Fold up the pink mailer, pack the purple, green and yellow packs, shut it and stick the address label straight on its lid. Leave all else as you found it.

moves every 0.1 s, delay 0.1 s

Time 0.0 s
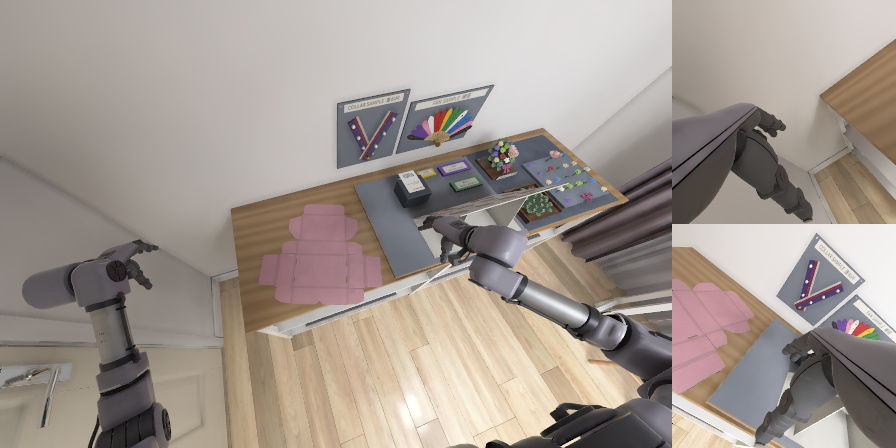C561 R573659321500600500468500595096t515488623i526605624m505606625r484606622l460602603e639608239 L364659301500600500532500405096t515512623i526395624m505394625r484394622l460398603e409639212

hold
Lm500502500
Lm500519499r501511501l500502501
Lm500544485r504542494l505524507
Lm500555462r505563467l511553495
Li500501500m500542456r504551447l512561467
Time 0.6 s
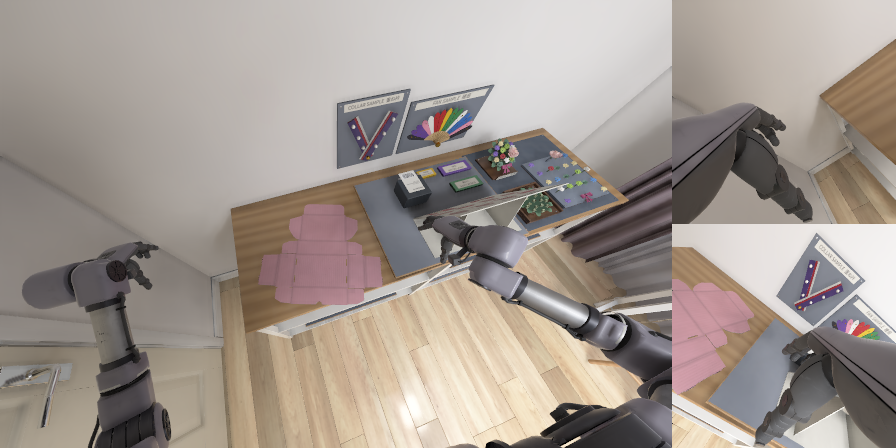C561 R573659321500600500468500595096t515488623i526605624m505606625r484606622l460602603e639608239 L364659301500600500532500405086t515512623i526395624m505427618r486422620l463412609e409639212

Lm500518468r501523457l507539453
Lr500504479l502511465
Li500499500m500501494r500501493l499498485
Lm500500496r500500495l500499494
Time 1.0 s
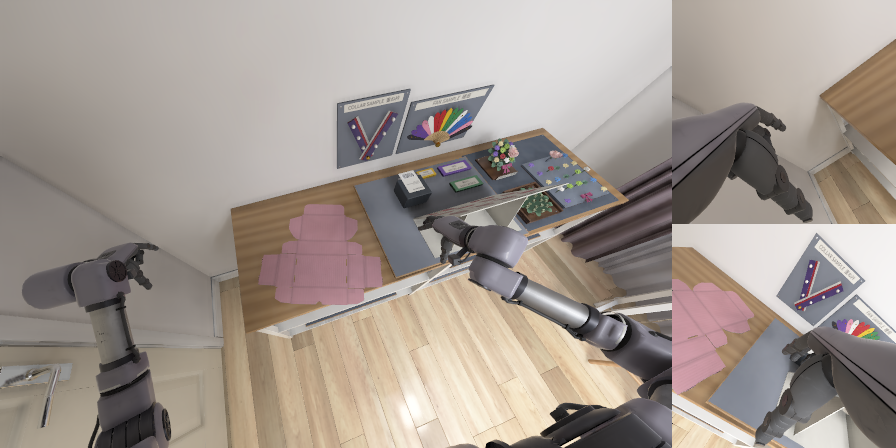C561 R573659321500600500468500595096t515488623i526605624m505606625r484606622l460602603e639608239 L364659301500600500532500405071t515512623i526396625m505456578r489460571l473463564e409639212

Rm500498500
Rm500481499r501490501l500498501 Lr500499498
Rm500456485r504458494l505476507
Rm500445462r505437467l511447495
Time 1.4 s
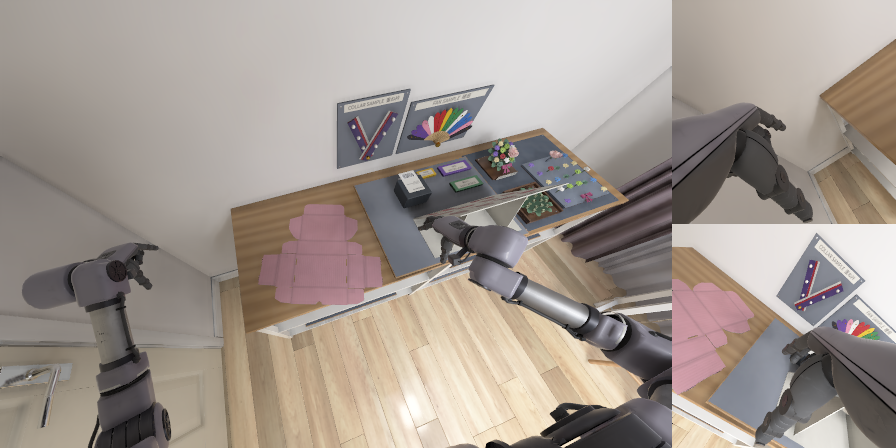C561 R573659321500600500468500595096t515488623i526605624m505601625r484604622l460602603e639608239 L364659301500600500532500405072t515512623i526395625m505456575r489460567l473463560e409639213

Ri500499500m500458456r504448447l512439467
Rm500482468r501477457l507461453
Rr500496478l502489465
Ri500501500m500499494r500499493l499502485
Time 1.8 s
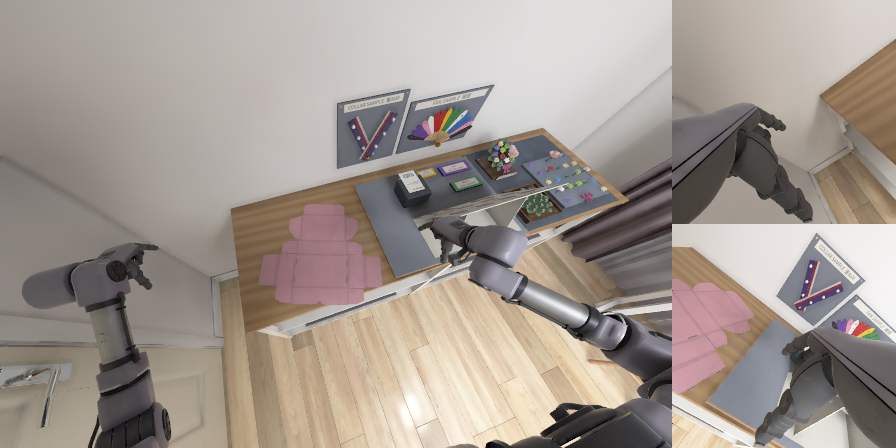C561 R573659321500600500468500595071t515488623i526604625m505544580r489540573l474536570e639608239 L364659301500600500532500405072t515512623i526395625m505456575r489460566l473463560e409639213

Rt500502501i500498501m500500496r500500495l500501494 Li500501500
R495500503500498500500 L506500502500503500500t500499500
R484500506501493500500t500501500m500500498r500501498 L516500504501507500500t500490503i499510503m500500498r500500499l500500499
R473500508501490501500t500503501i500497501 L522499505501510500500t500499500i500504501m500500499l500500499
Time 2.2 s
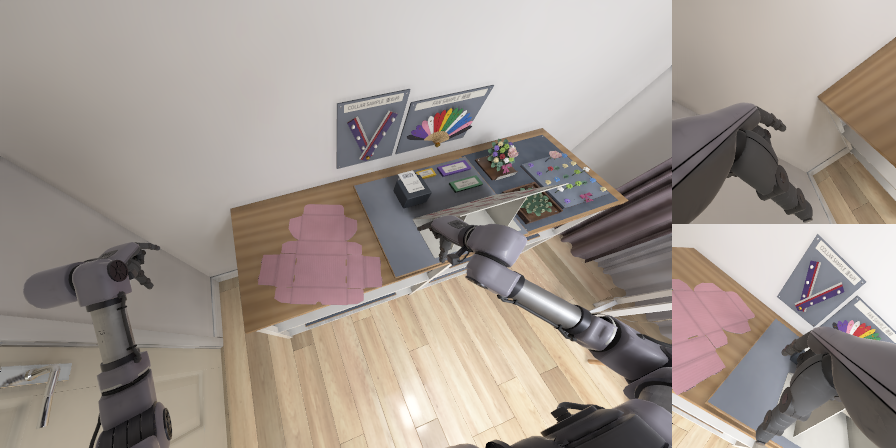C561 R572659322500600500465500594069t515489623i526603625m505544575r489540567l473538560e637612238 L366659302500600500529500404070t515511623i526396625m505456575r489460566l473463560e410639213

R472499509501489501500t500506502i500497501 L524499506501511500500t500498501l500499500
R474499509501489501500t500516504i499487503m500500498r500500498l500500498 L525500507501511499500t500497500i500501499m500500501l500500501
R475499509501489501500t500503500i500499500m500499500r500500499l500500499 L525500506501510499500i500498499r500500501
R475500509501489501500t500500499i500500499m500500501r500500501 L524500505501510499500t500496500
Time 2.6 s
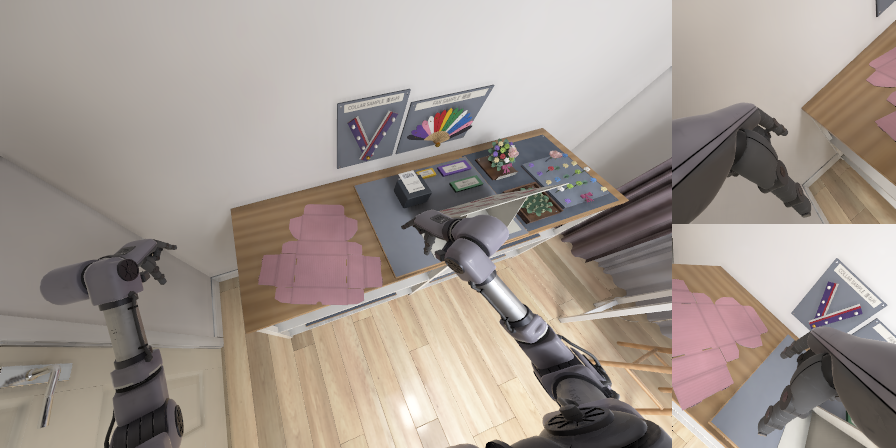C561 R560659326498600501450498587055t515499626i525595628m505544573r489540565l473537559e615637238 L376659304500600502514502401061t515507624i525405627m505456574r489460566l473462560e414641214

R476499509501490500500m500500501r500500501l500500501 L523499505501511499500i500496498
R476499508500490500500t500499499i500499499 L523500505501511499500i500500498
R476499508501490501500t500501499i500497499 L523500505501510500500t500499499i501496498
R477500509501490501500t500503500i500496500 L522500504501510500500t500496500i501492498
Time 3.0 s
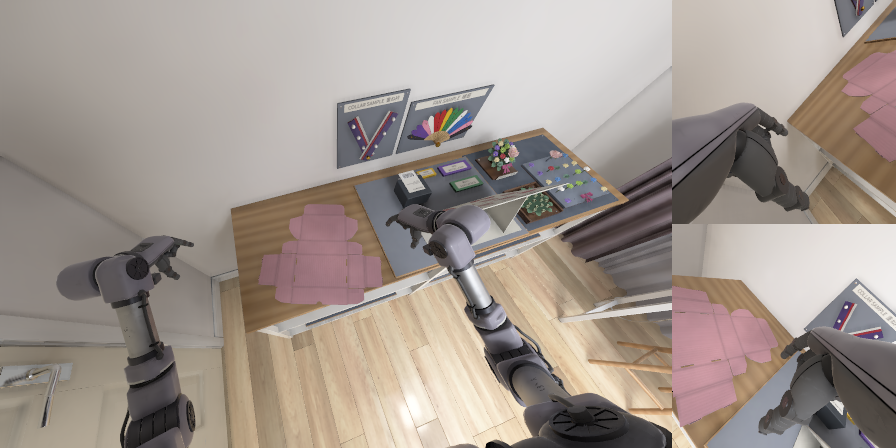C561 R549658330497600502437497578058t515497625i525596626m505543574r489540566l473537559e597647244 L387658307501600503498503400057t515503624i525406627m505456574r489460566l473463560e418643215

R477500509501489501500t500504500i500495500 L523500504502511499500t500495500
R477499509501489501500t500504500i500494499 L521499504502511499500t500495500
R477499508501490501500t500504500 L522500504501511499500t500495498
R477499509501490501500t500504499i500495495 L521499504501510500500t500495496
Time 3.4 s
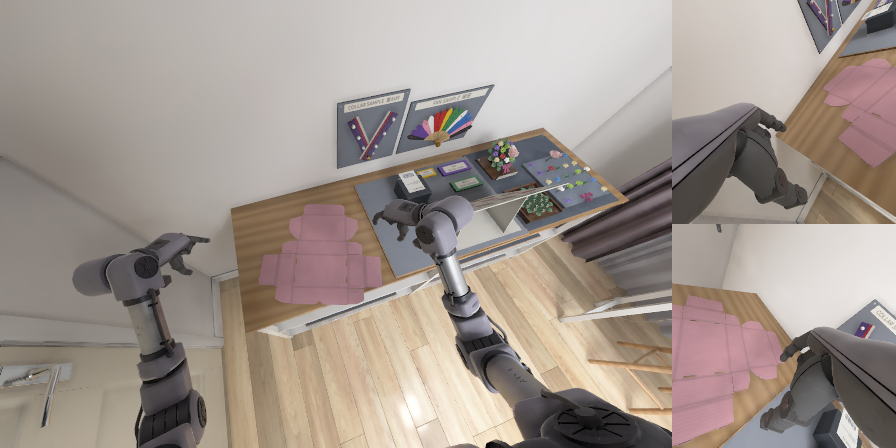C561 R539658333495600503426494567050t515501625i524589625m505544574r489540566l473537559e583650250 L396658309502600506482506402056t515498624i526397625m505456574r489460566l473463560e422644217

R477500509501489501500t500504496i500495493 L521499504501510500500t500495493
R479500509501489501500t500504494i500496493 L521500504501511499500t500496493
R479500509501490501500t500504493i500496493 L521500504501511499500t500496493
R478499510501490501500t500504493i500496493 L521500504501511500500t500495493
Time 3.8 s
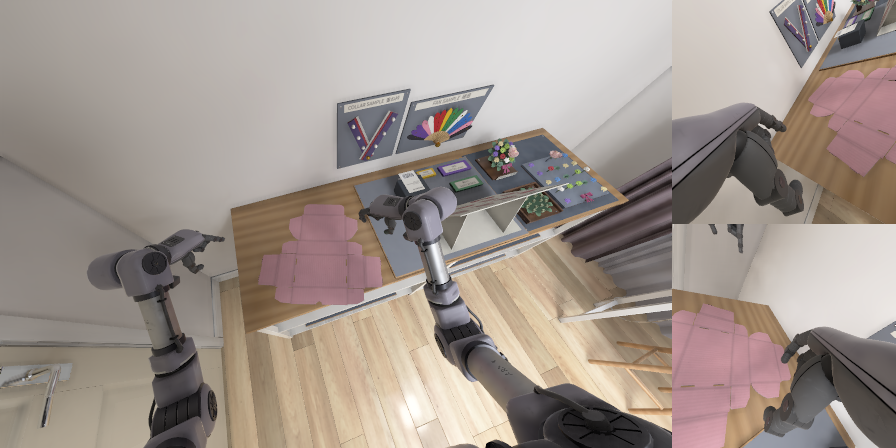C561 R529658337493600503416493554041t515507620i524583618m505544574r489540566l473537559e572651255 L406658310503600507467507406049t516491617i526397625m505456574r489460566l473463560e426645220

R479499510501490501500t500505493i500496494 L520499504501510500500t500495496i500502501
R479500510501489501500t500505493i500495495 L520500504501510499500t500491500i499514503m500500498r500500498l500500498
R479500509500490501500t500505494i500496498 L520500504501511499500t500499498i500501500m500501500r500500499l500500499
R480500509501490501500t500505496i500495499 L519500504501511500500t500498496i500501499
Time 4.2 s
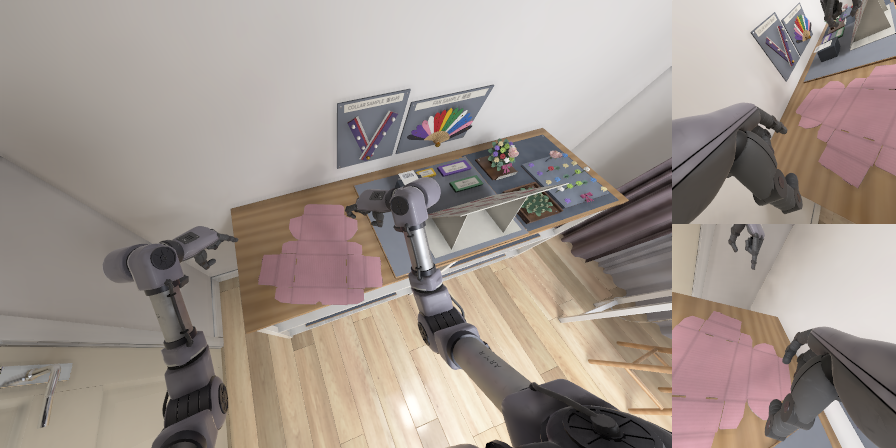C561 R519658341491600503409491540032t516513611i524577610m505544574r489540566l473537559e562648262 L415658312505600508452509413038t516483613i525405627m505456573r489460565l473463559e431645223

R480500510501490501500t500505498 L519500504501510499500i500500499m500500501r500500501l500500501
R486500508501492501500t500504499 L514500502501507499500t500498498i500507500
R493499504t500505499i500495499m500500499r500500499l500500499 Lt500497499i499509497
Rt500501500i500500501m500500501r500500499l500501500 L501500500500501500500i499510494
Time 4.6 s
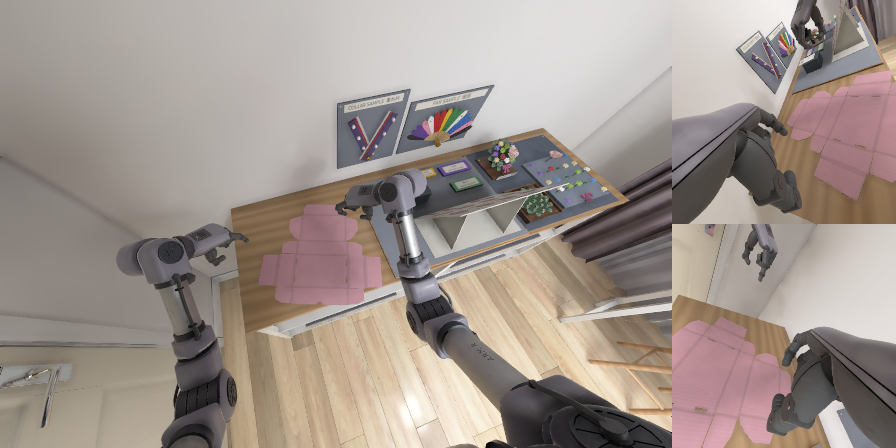C561 R512658345490599503404489528024t516519608i523573609m505544574r489540566l473537559e555645267 L421658314506599509442511419035t516482609i525407626m505456574r489460566l473463560e435645226

Ri500501500m500500501r500500501l500500501 Li500509490
Rr500500501l500500501 Li500509487
Li500509489
Rm500500499 Lt500497500i500502500
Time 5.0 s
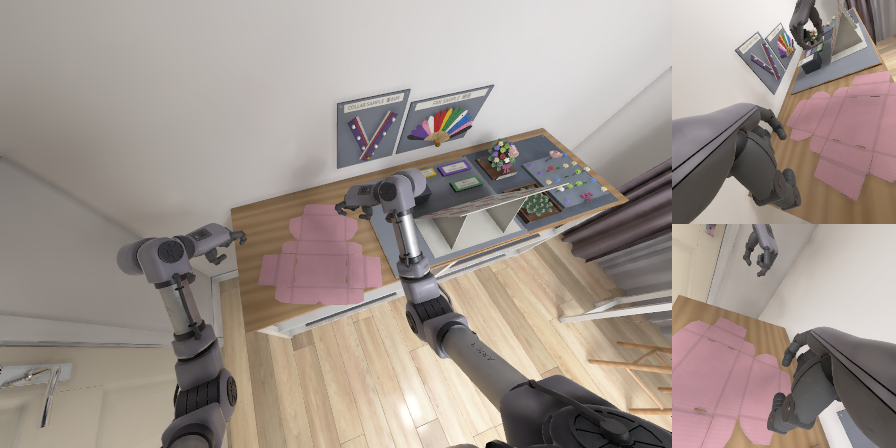C561 R512658345490599503404489528023t516519608i523573609m505544575r489540566l473538560e555645267 L421658314506599509441511420027t516480608i524421613m505456574r489460566l473463560e435645227

Lt500490498i499507501m500500498r500500498l500500498 B499508492
Lt499500500i500501498m500501500r500501500l500500499 B496522476
Lt500503501i500501496m500500501l500500501 B494537460
Li500498497m500500501r500500501l500500501 B493548449
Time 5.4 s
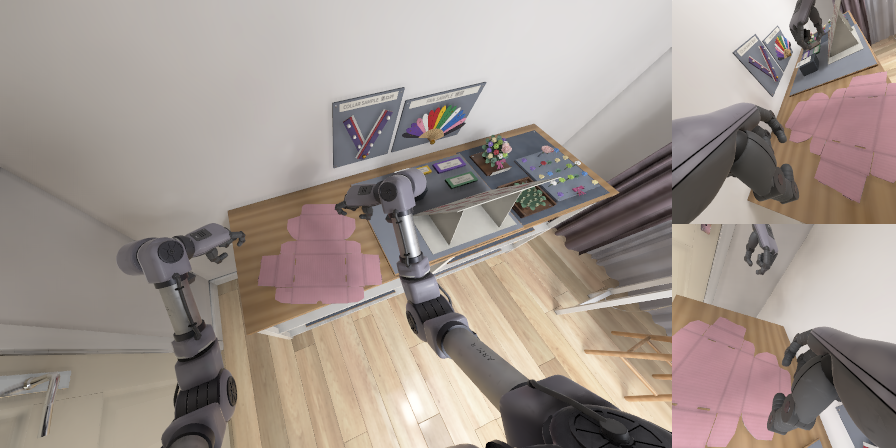C561 R512658345490599503405489528024t516519608i523573609m505544574r489540566l473538560e555645269 L421658314506599509441511420019t515476607i523426611m505457574r489460565l473463559e436645226

Li500501500 B493553443
Lt500501500i500502500 B493551446
B494542456
B496528470
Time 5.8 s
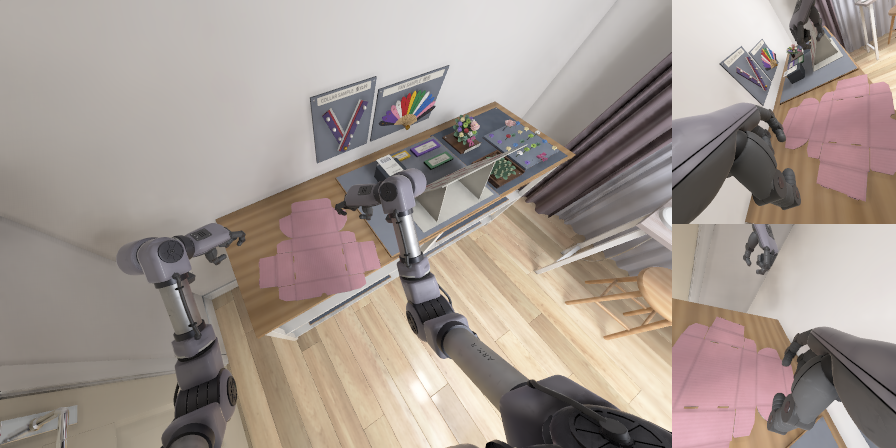C561 R512658345489599503405489528024t516519608i523573609m505544574r489540566l473538560e556645269 L421658314506599508441510420024t516480609i523427610m505456574r489460566l473463560e437645227

B499511487
hold
hold
hold
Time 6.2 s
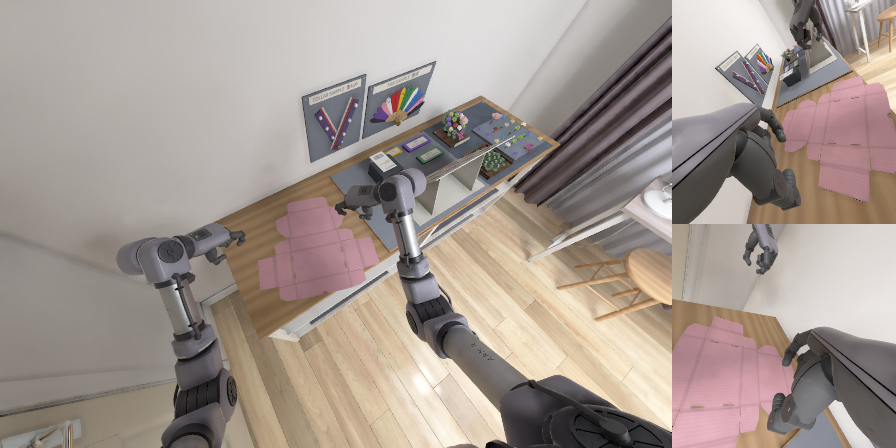C561 R512658345490599503405489528024t516519608i523573609m505544574r489540566l473538560e555645267 L421658314506599509441511420024t516480609i523427610m505456574r489460566l473463560e435645226

hold
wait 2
R500503500e500503500 L500503500e500503500
R500509500e500509500 L500509500e500509500
R500516500e500516500 L500515500e500516500
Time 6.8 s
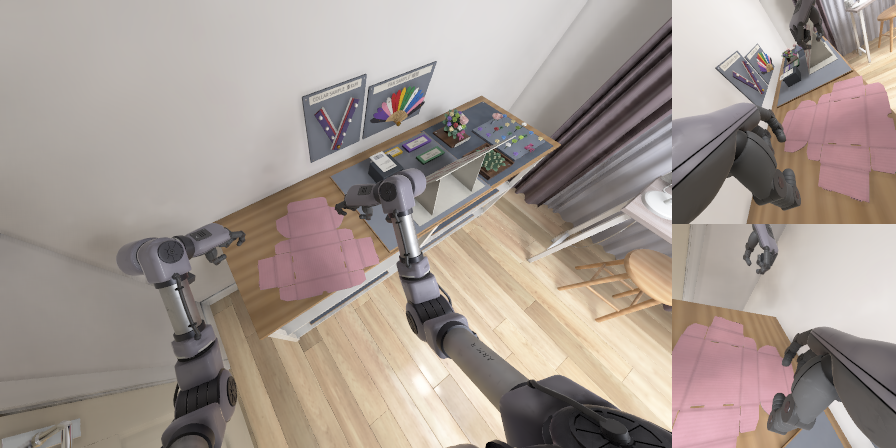C561 R512658345490599503405489528024t516519608i523573609m505544574r489540566l473538560e555645267 L421658314506599509441511420024t516480609i523427610m505456574r489460566l473463560e435645226

R500521500e500520500 L500520500e500520500
R500524500e500522499 L500525500e501522499
R500526500e500522498 L500527500e501522498
R500523499e500521499 L500523500e501521499
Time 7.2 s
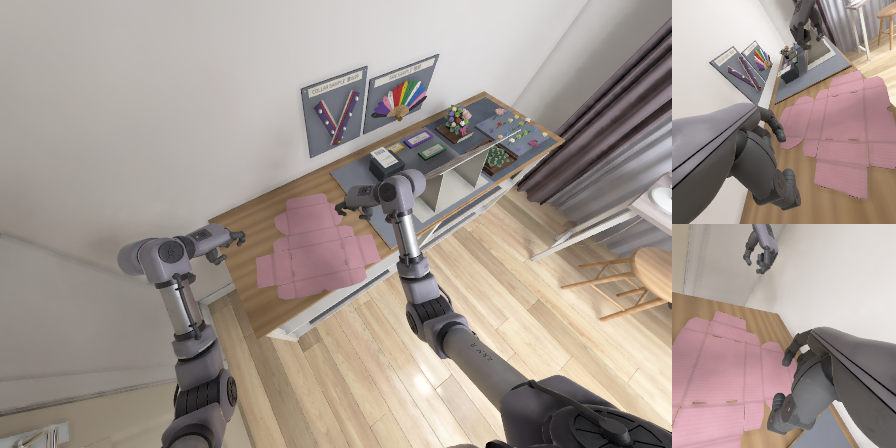C561 R512659345490599503405489528024t516519608i523573609m505544574r489540566l473538560e555645267 L421659314506599509441510420024t516480609i523427610m505456574r489460566l473463560e435645226

R500520500e500521500 L500520500e500520500
R500520500e500520500 L500520500e500521500
R500521500e500521500 L500521500e500521500
R500520500e500521500 L500520500e500520500
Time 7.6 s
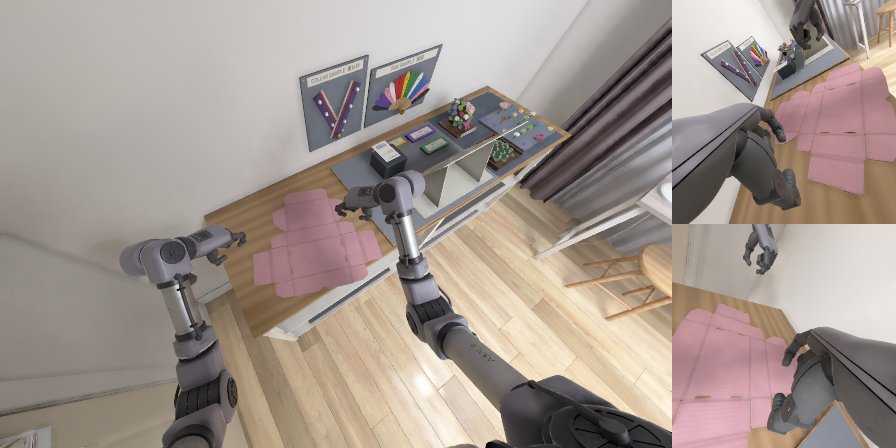C561 R512660345490599503405489528024t516519608i523573609m505544574r489540566l473538560e555645267 L421660314506599509441511420024t516480609i523427610m505456574r489460566l473463560e435645226

R500520500e500521500 L500520500e500521500
R500520500e500521500 L500520500e500521500
R500520500e500521500 L500520500e500521500
R500520500e500521500 L500520500e500521500
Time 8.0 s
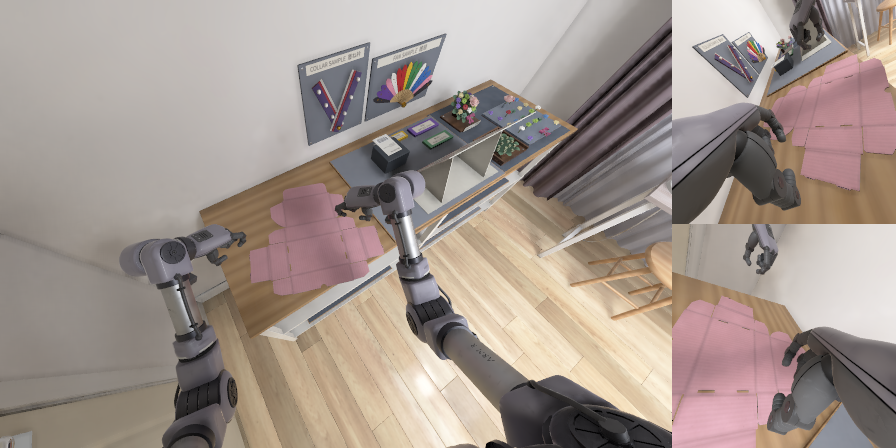C561 R512660345490599503405489528024t516519608i523573609m505544574r489540566l473538560e555645267 L421660314506599509441511420024t516480609i523427610m505456574r489460566l473463560e435645226

R500521500e500521500 L500521500e500521500
R500521500e500521500 L500521500e500521500
R500518500e500520501 L500517500e500520501
R500512500e500517502 L500512500e499517502
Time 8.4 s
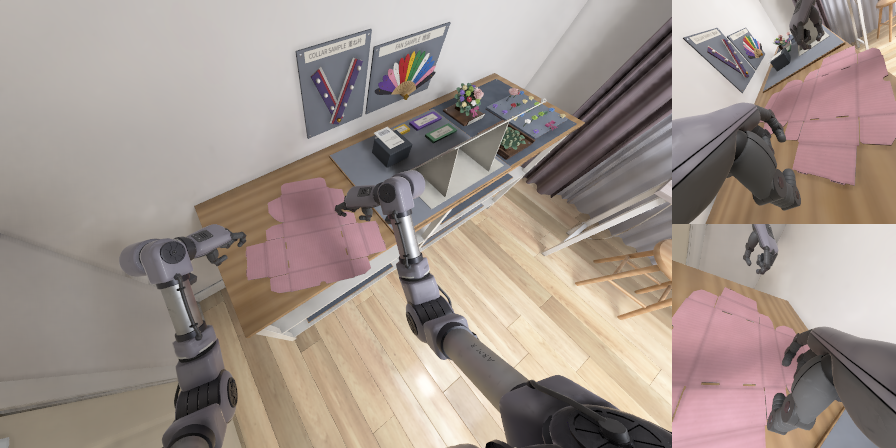C561 R512660345490599503405489528024t516519608i523573609m505544574r489540566l473538560e555645267 L421660314506599508441510420024t516480609i523427610m505456574r489460566l473463560e435645226

hold
hold
hold
hold
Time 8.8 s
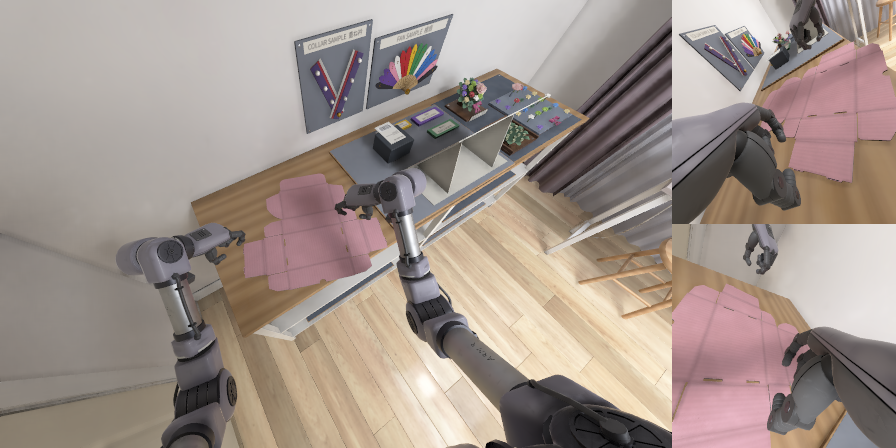C561 R512658345490599503405489528024t516519608i523573609m505544574r489540566l473538560e555645267 L421658314506599509441511420024t516480609i523427610m505456574r489460566l473463560e435645227

hold
R503511513500495500500 L509508516500507500500
R507522526500490500500 L518514532500513500500
R509525533500488500500 L524515541500516500500
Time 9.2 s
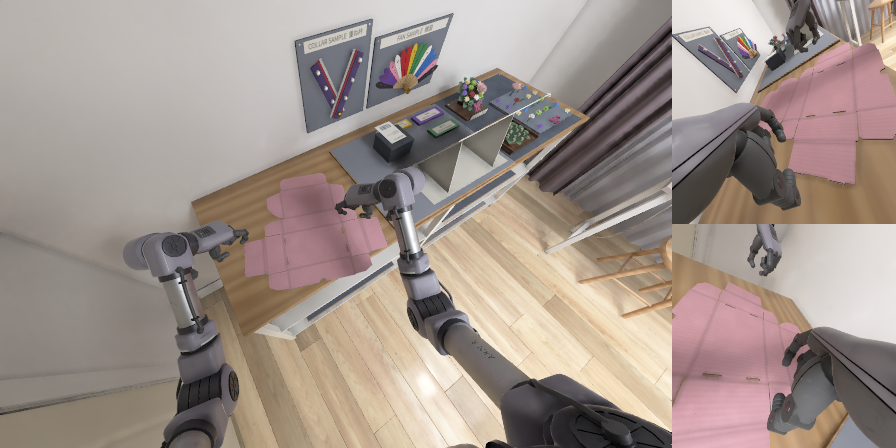C561 R513662348489599502403489523024t516519608i523573609m505544574r489540566l473538560e556644269 L424661318507599508436510424024t516480609i523427610m505456574r489460566l473463560e436644229

R507526529500489500500 L522515538500516500500
R501532520500493500500 L520517536501515500500
R497533514501496499500 L519519535501514500500
R497521507 L517526529500511500500
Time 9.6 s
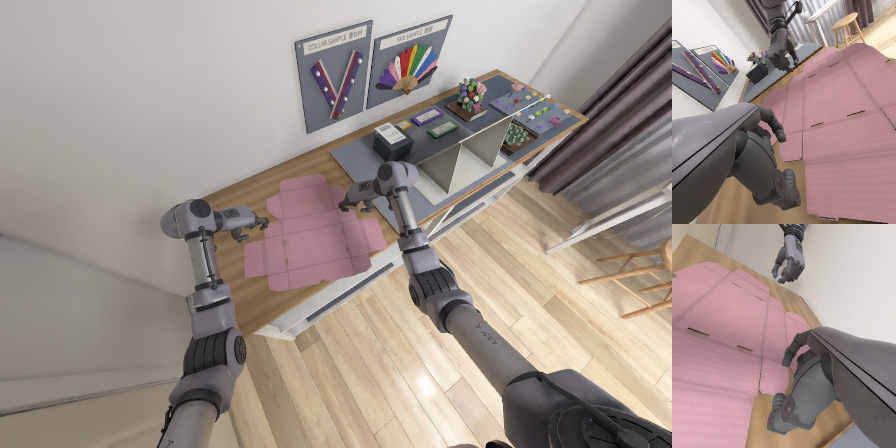C561 R515674359489599500401489509024t516519608i523573609m505544574r489540566l473538560e556635280 L433668335509599506420511441024t516480609i523427610m505456574r489460566l473463560e440632246

R499508502 L512532521500507500500
R500509499 L507529511
R499513499 L503521503
R499509500 L500510500
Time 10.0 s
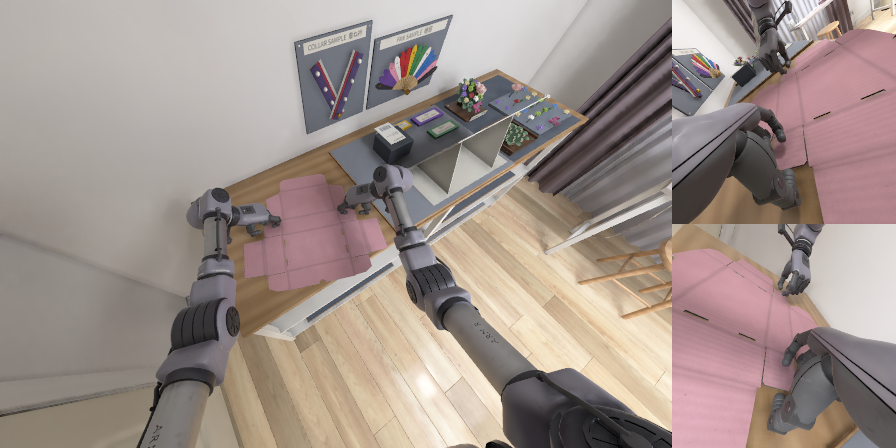C561 R514679361490600501401490508024t516519608i523573609m505544574r489540566l473538560e554634282 L438678342510599505415511449024t516480609i523427610m505456574r489460566l473463560e440617258

hold
Rt499501501 L500503499
L500503499
Rt498501501 Lt499500501
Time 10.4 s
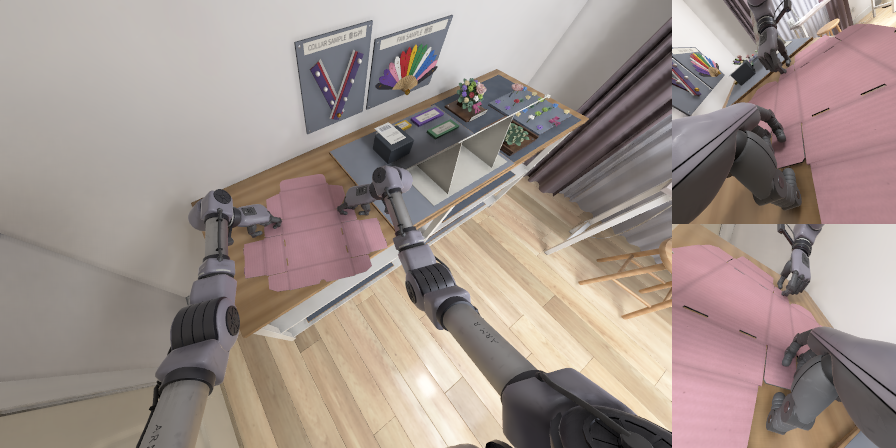C561 R514680361491600501401491508024t517520608i523573609m505544574r489540566l473538560e554634282 L438680343509599505415510449024t516480608i523427610m505456574r489460566l473463560e440617258

hold
R499503498 Lt498500501
R497502498 L502502500
R494502498499500501500 L505502501
R488502497t499501501 L510502502
R485502496 L514502502t499499501
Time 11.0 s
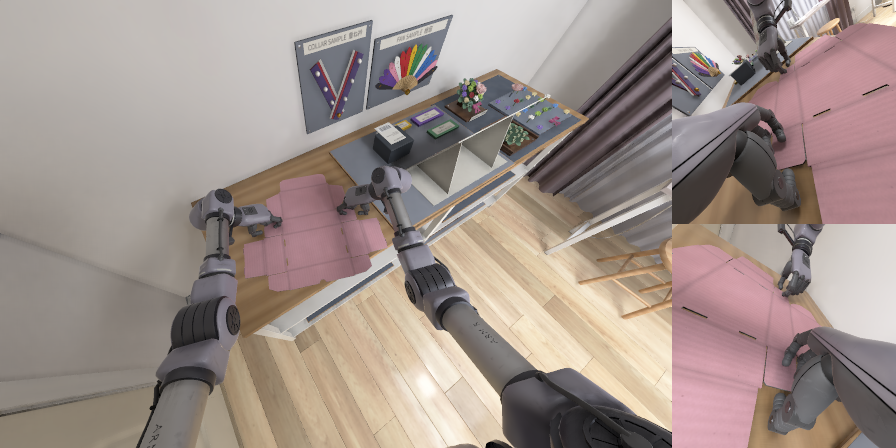C561 R513680361491600501401491508023t515520608i523573609m505544574r489540566l473538560e553634282 L438680343509599505415510448024t515481608i523427610m505456574r489460566l473463560e441616259

R490502496t500501501 L511502500
R493502496t501503501 L508502499
R494498497500500503500t502505500 L507499499501500498500t502495500
R493493497500500504500t502506500 L507493499501500497500t502493499
